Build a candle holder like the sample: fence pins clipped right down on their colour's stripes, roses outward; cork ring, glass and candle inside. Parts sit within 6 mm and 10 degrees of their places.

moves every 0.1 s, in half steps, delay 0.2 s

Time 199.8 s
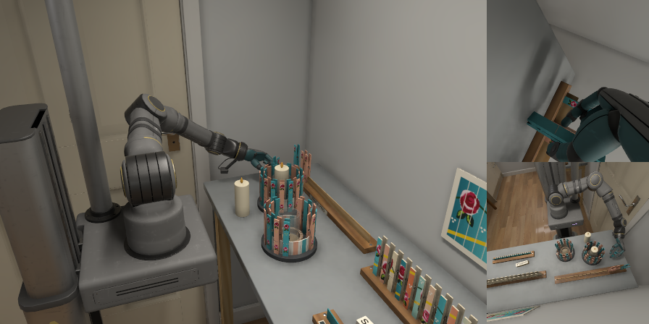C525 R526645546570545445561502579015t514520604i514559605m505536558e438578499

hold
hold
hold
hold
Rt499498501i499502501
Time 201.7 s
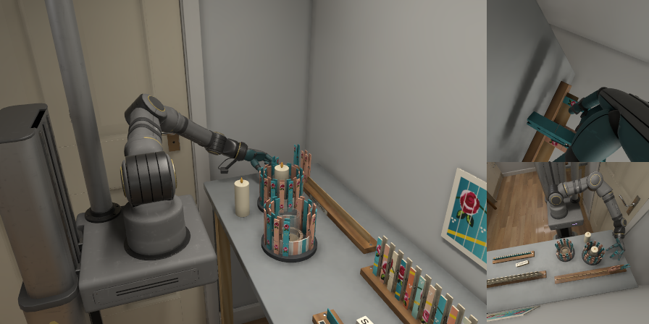C525 R526645546570545445561502579058t513490603i513585605m505537562e438578499

R455468534t500514487i500492488
R460462529499492508500t500510489i500492489
R474458518497480516500t501510493i501490494
R489448504495464530500t501510497i501489497
R497440495492450541500t500503499i500499499
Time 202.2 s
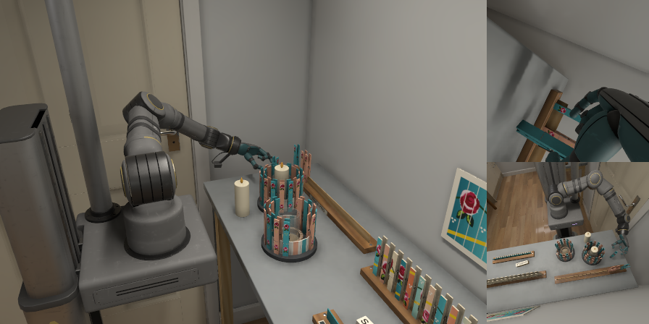C525 R520641551570546445561502580032t513509593i513571594m505537562e437576498

R501432492491440549500t500504499i500497499m500500499
R504432491490438553500t500501500i500497500m500500501
R503434492493440550500
R505438493494446544500t500502501m500500501
R507452493495450538500t500501500i500498500
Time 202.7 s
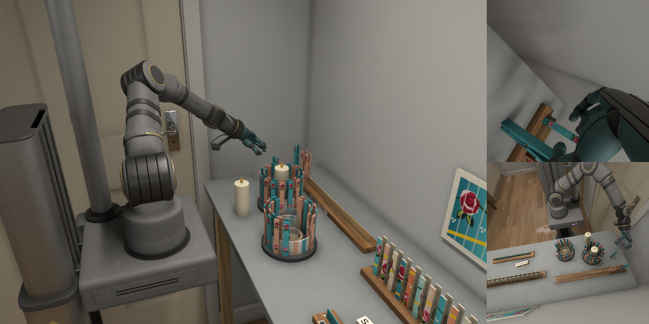C525 R519630552570563466528520594019t514517590i514562591m505537562e445552487

R514472490495454538500t500505499i501494498m500500497
R519490485492450541500t500500499i500499500m500500499e617490440
R526498480491444547500t501500500i500502500m500500501e626510444
R526500480493438552500t500499501
R528502481494434556500m500500501
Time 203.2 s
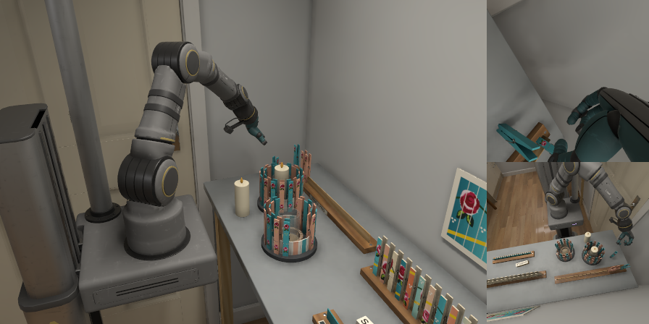C525 R520623551558580485487527595013t514521590i514556590m505537561e468540471

R528502481494434558500
R530504481493432560500
R530506481494434558500
R530508483492438553500
R523506484494452542500
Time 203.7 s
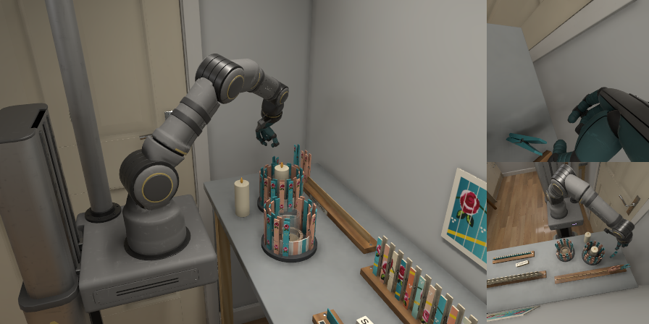C525 R524624548529596499439519577016t514520591i514560591m505537563e493549465

R515506486495466530500
R508504489497480518500
hold
hold
hold
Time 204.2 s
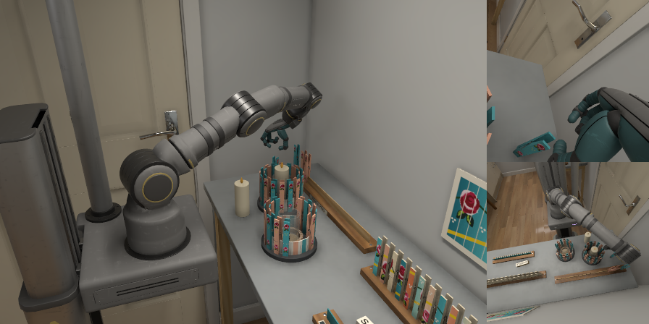C525 R527625545501600500414501552016t514520591i514560591m505537563e502572473

hold
R500504498
R502510500500502500500
R502522500500504500500
R504534501
R502542500
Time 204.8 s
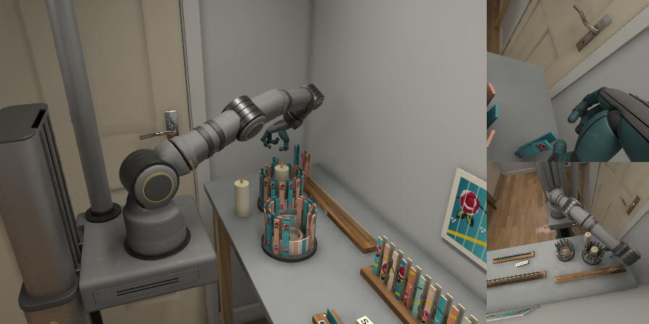C525 R527626545500600500414500550016t514520591i514560591m505537563e502574474

R502542498500502498500
R502532498
R502524498
hold
hold
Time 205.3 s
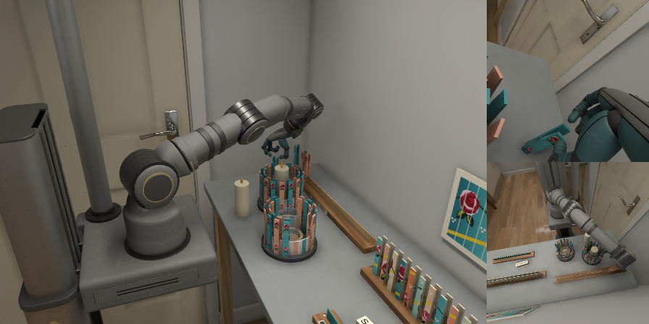C525 R528634546500600500415500552016t514520591i514560591m505537563e503576474

hold
hold
Rt501505500i500496501
hold
Ri500495500
Ri501495500
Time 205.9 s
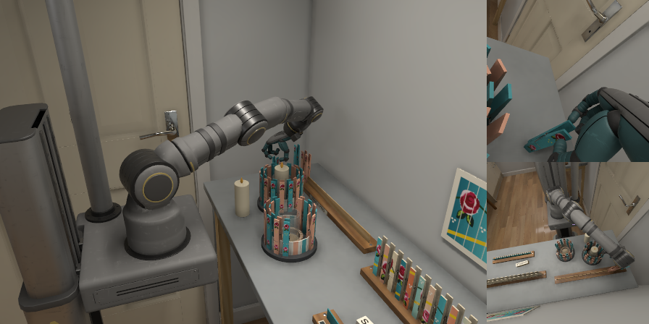C525 R528636546501600500415501552013t514522591i514558592m505537563e503577474

Ri501495500
Rt500501500i501495500
Rt500502500i501495500
Rt500501498i500497498
Rt500507496i501493496m500500498
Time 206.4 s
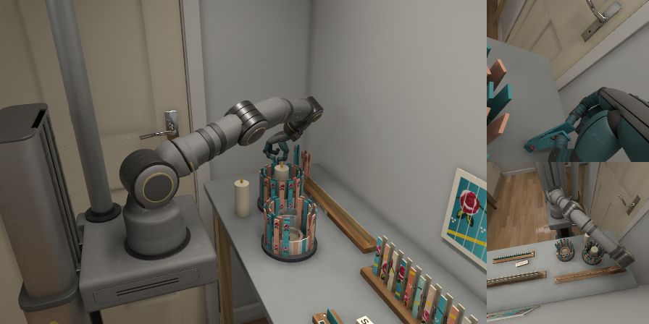C525 R528635546501600500415501552007t515524591i515551592m505536563e503577474

Rt501513493i502488492m500500497
Rt502514493i503488492
Rt502515493i503486492m500500497
Rm500500497
Rt501514494
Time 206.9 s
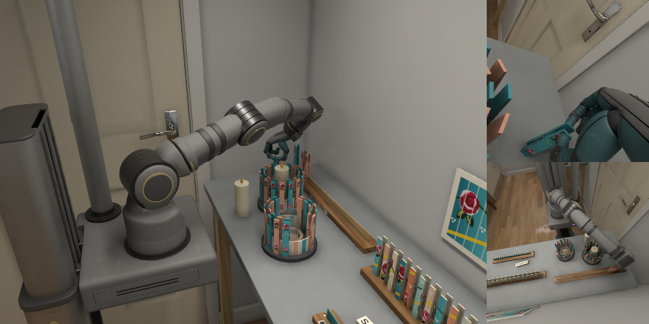C525 R528636546501600500415501552003t515527589i515549590m505537560e503577474

Ri502488494m500500497
hold
Rt501515492i502488493m500500497
hold
Rt502515492i502487493m500500498
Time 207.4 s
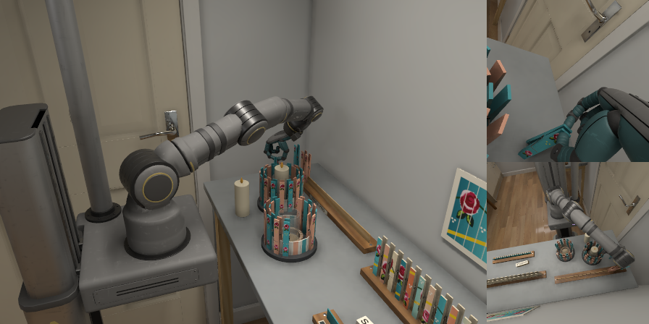C525 R528635546501600500415501552001t515528590i517546590m505537556e503577474

hold
hold
Rm500501499
R500492498
R500476498
R498444500
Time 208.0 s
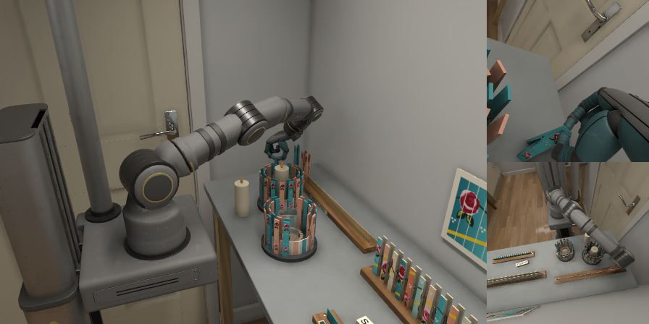C525 R528635546501600500415501552000t515529590i516545591m506537553e503577474

R496404499500502500500
R490370498500508500500
R487350496500514502500
R483344483500518502500
R483346460500522502500t502515491
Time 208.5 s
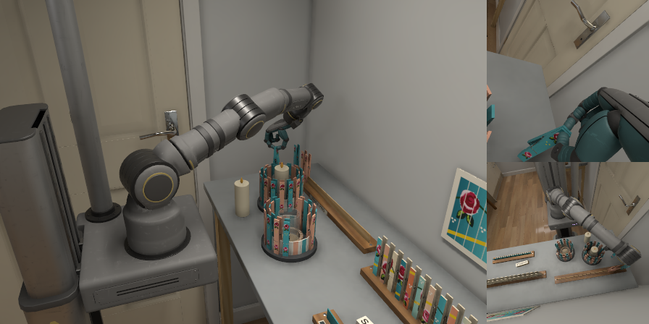C525 R527623546501600500415501553000t515529591i516545591m506538553e502572474

R489362429500522500500
R499384394500522500500
R508414367500518500500
R517440351500514500500
R522460343500512502500
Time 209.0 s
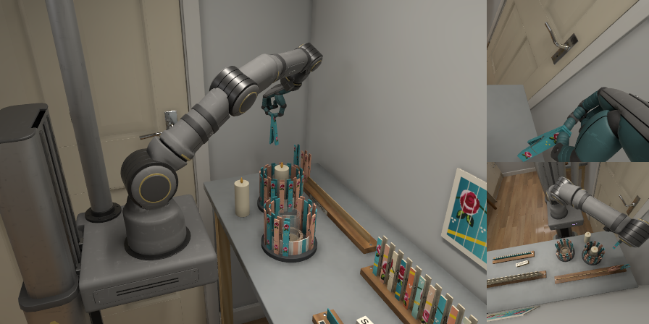C525 R525593537501600500424500565000t515529591i516545591m506538553e497552462

R526476338500510502500
R528486336500508502500
R530494335500508502500
R530500335500506502500
R532508335500508500500
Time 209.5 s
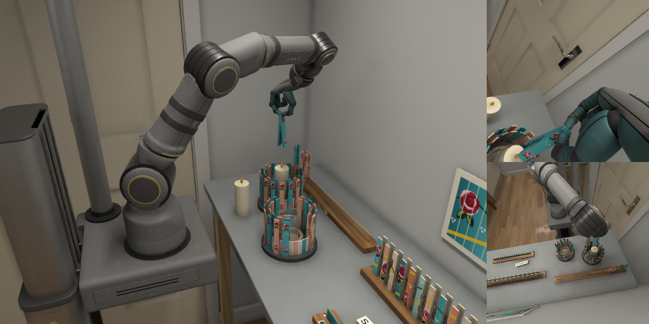C525 R529584506501600500430500572000t515529591i516545591m506538553e487537442

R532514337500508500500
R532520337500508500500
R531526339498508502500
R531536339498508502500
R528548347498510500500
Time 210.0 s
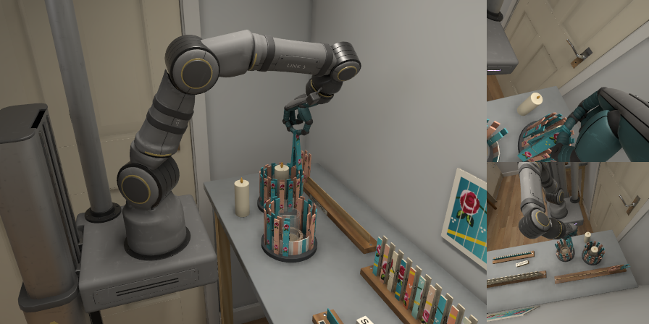C525 R535586473500600501435500576000t515529591i516545591m506538553e480533432

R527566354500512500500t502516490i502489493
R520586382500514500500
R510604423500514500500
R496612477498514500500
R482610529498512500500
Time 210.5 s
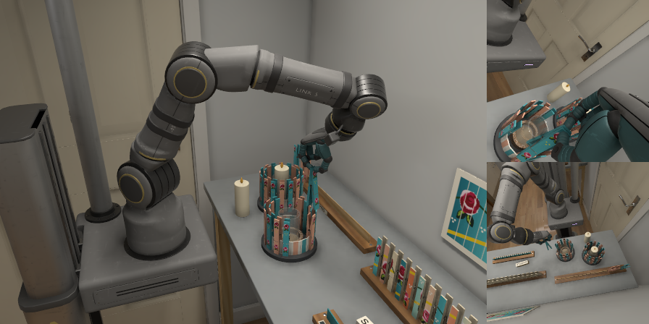C525 R541596442500600501441499581000t515529591i516545591m506538553e482536424

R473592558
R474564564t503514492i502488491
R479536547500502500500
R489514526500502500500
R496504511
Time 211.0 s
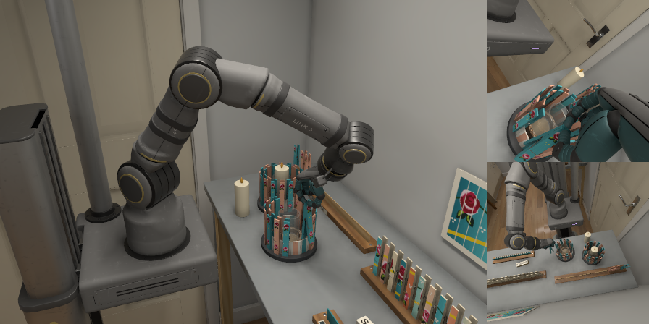C525 R538617445500600500447500585000t515531590i516546592m506538553e484537423

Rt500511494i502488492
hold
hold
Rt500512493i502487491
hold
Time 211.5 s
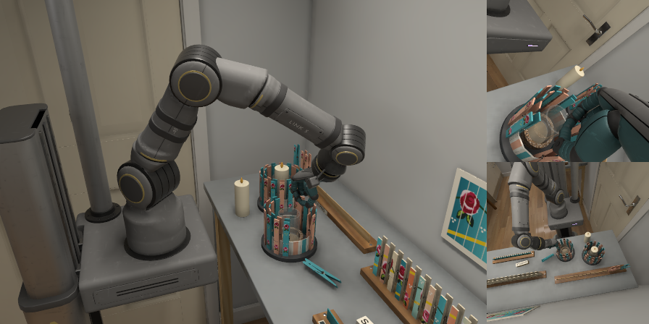C525 R536619448500600500448500585000t517534589i517542590m506538553e484536424

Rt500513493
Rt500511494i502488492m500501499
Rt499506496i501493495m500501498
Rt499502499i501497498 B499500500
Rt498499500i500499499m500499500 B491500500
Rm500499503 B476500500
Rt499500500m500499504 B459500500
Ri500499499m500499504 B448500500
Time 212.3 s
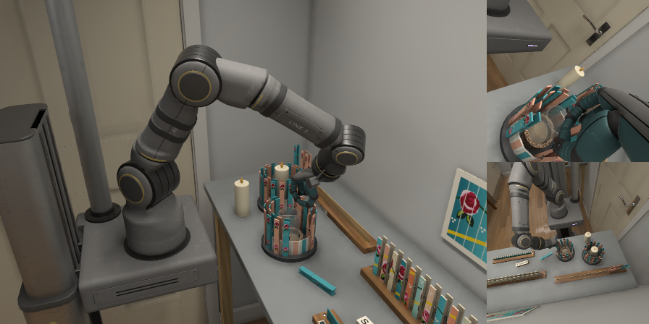C525 R536619448500600500448500585000t516534589i517542591m506538551e483536423

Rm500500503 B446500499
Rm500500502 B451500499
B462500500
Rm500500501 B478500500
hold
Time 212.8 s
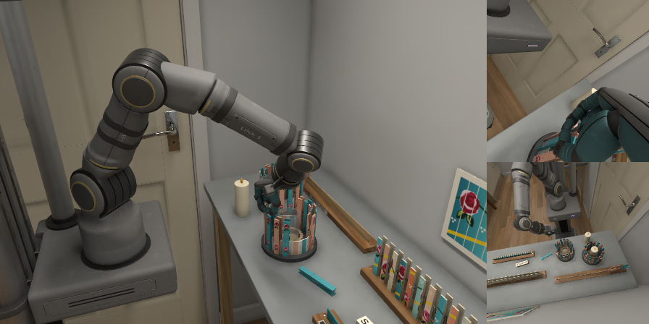C525 R512619440500600500448500585000t515533590i516543591m506537556e460536416

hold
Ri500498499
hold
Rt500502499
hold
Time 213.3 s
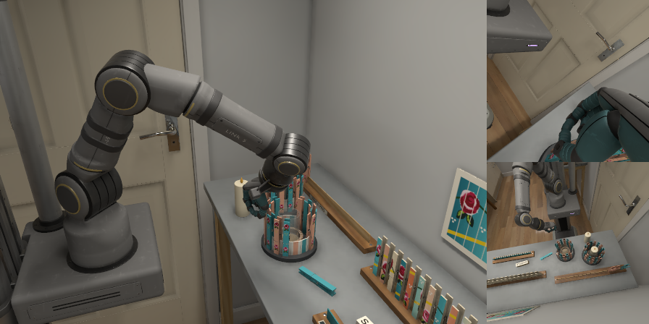C525 R508619439500600500448500585000t515533590i516543591m506537557e455536414

hold
R507494497500506502500t500501500
R511486496501514504500t500497501i500503500m500500502
R520474493502524509500t499491502i498512501
R524470490502532513500t499488501i498516501
R533474488501538514500t499489500i498513500m500500502
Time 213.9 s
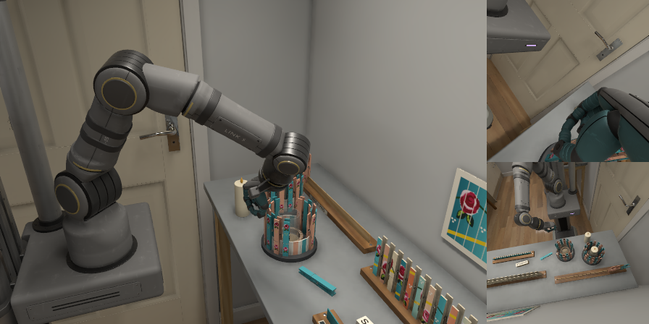C525 R508618439499600500450499587000t515533590i516543591m506537557e455536414

R539486485503542517500m500500504
R550494481503550519500
R557500478504560523500
R564500475504568525500
R566500473506570525500
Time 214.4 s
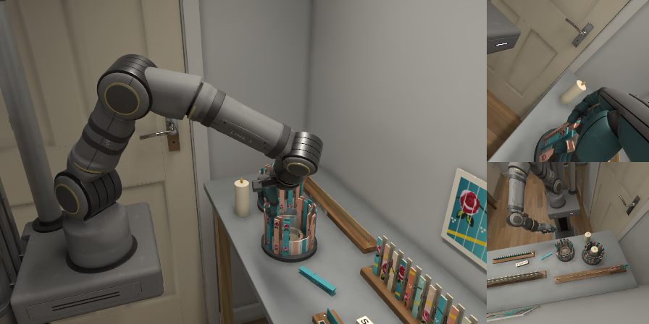C525 R514614436489599503475494597015t514520590i514559592m506537562e458539412

R568500474504570525500
R568500474504568525500
R565500475504568525500
R566502473504570525500
R559502476504566523500
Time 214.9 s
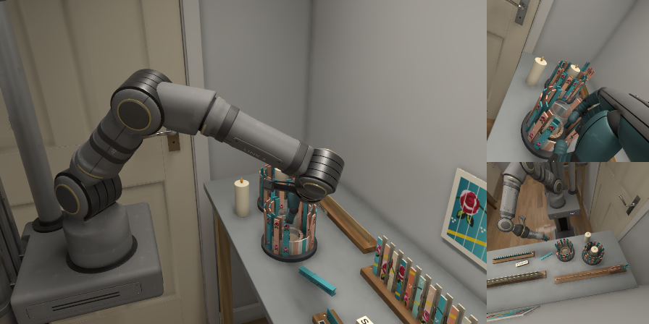C525 R527614432475596515524491597016t514519590i514559591m506537562e463544409

R553504479504558521500
R537514486503542515500
R524534490502526511500
R513556494501514504500
R511576496499510504500
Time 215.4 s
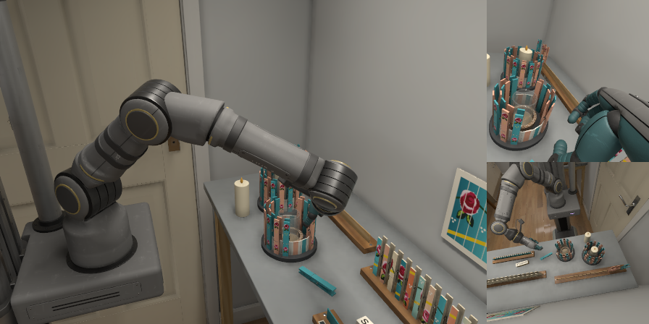C525 R539615427470591530564496577016t514519590i514559591m506537562e467547407

R509586496500510502500
R509592498499510504500
R509592496499510504500
R509592498501510504500
R509588496502510502500
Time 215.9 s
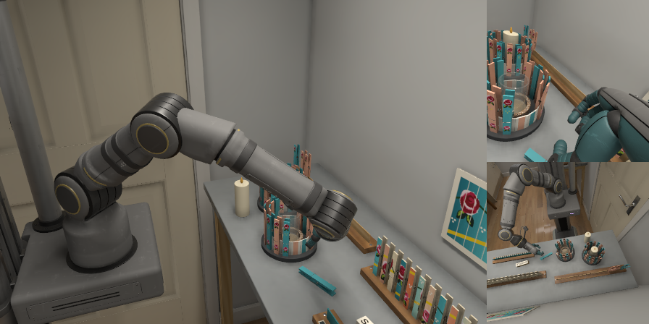C525 R541629427469589533571498571016t514519590i514559591m506537562e471553405

R509582498500510502500
R507566497500508502500
R504548499
R502526498
hold
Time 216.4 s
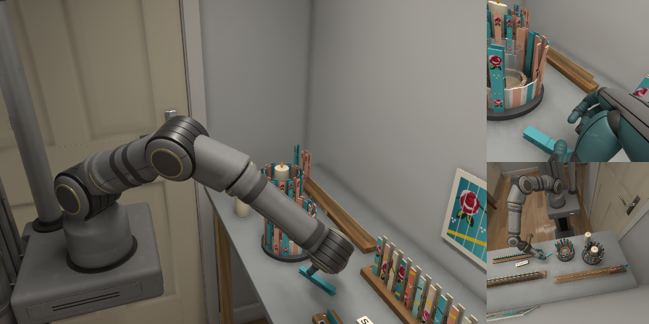C525 R543647426469588535575500566016t514519590i514559591m506537562e476562402

hold
R500500500
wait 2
Rt501500501i500501502
Rt501495507i499507508
Rt500485513i498518513
Rt499476512i499523510
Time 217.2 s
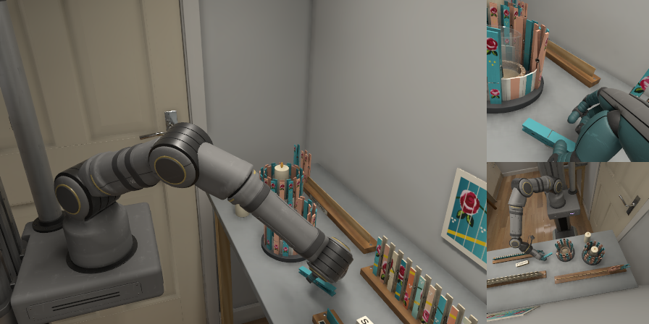C525 R543650426469588536576500565017t514519591i514560593m506537562e477564402

Rt499476506i500519504
hold
Ri501505499
Rt499497499
hold
Ri500501500
hold
